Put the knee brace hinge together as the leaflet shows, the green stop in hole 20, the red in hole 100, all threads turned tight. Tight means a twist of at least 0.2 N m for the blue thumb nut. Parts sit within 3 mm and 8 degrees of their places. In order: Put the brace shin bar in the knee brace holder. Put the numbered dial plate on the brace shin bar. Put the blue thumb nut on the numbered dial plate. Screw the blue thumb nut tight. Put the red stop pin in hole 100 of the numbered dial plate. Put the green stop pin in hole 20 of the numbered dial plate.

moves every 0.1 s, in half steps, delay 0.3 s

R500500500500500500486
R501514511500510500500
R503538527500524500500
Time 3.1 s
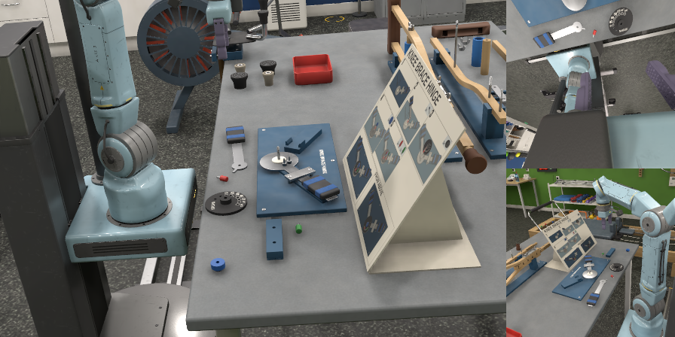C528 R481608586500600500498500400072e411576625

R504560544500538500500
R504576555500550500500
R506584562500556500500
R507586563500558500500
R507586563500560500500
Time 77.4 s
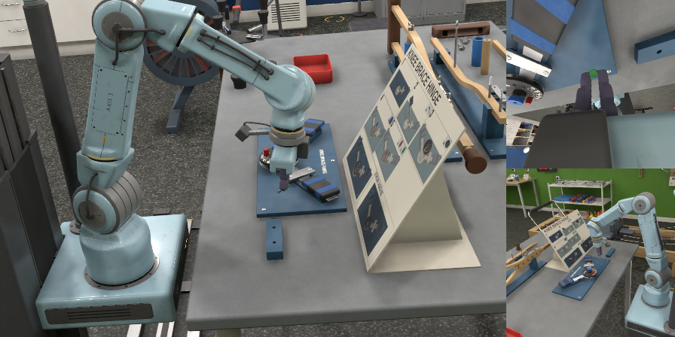C528 R505671553492600502489501401010e437580557

R494494546516442471500
R495494541516448477500
R493492540517450481500
R493494540519452482500
R495494538522452482500
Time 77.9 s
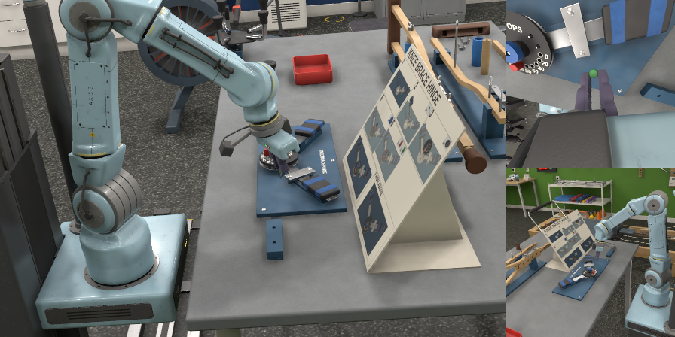C528 R504669567522596515552501415010e422577563

R492492541523448483500
R489492544526446486500
R489494542525450490500
R492498533521458492500
R493504523517468494500
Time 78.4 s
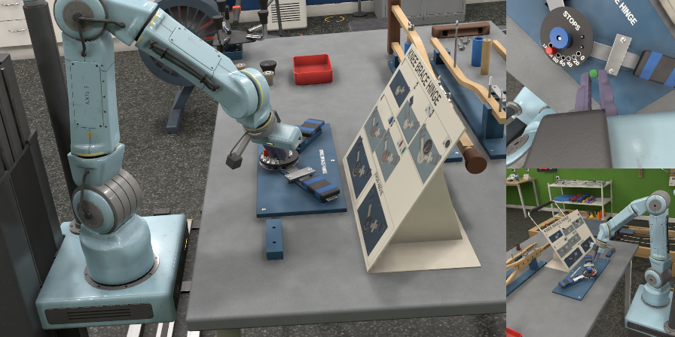C528 R502667578525587543585501448010e421577563

R495510514511480497500
R496512507506490500500
R497508503
R500504500
R500504500
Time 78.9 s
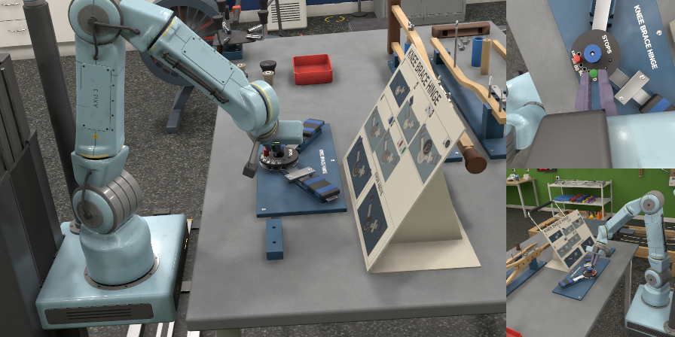C528 R500667586513576564598500480010e428578559

hold
hold
hold
hold
R500504500
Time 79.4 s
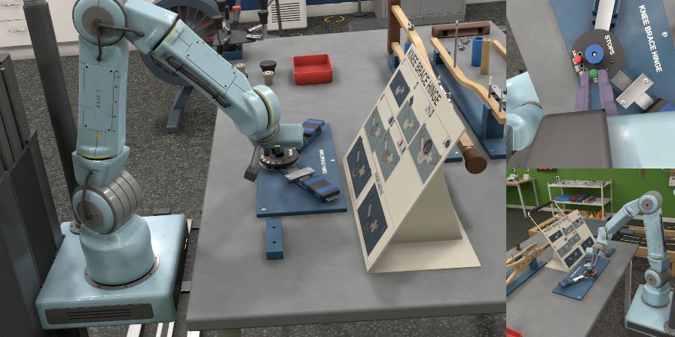C528 R499669587512575565598501481010e430578558

R499510499500500503500
R499512499
R500512500
R500510500e507502490
R500510500
R500510500
R499512501
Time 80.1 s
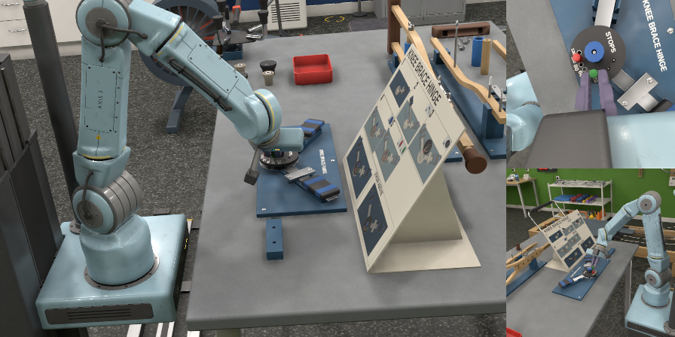C528 R499671587511575565598502481010e432579557

R500508500
hold
hold
R500500500
hold
